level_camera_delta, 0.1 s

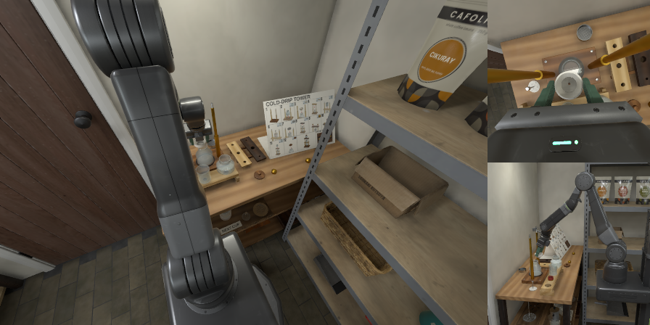R -196 547 643, -12 93 35, 95 1 30, 54. Base. Camera 1458, 0 73 68, 100 0 0

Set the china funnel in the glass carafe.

R500508528500487500490 B500500500
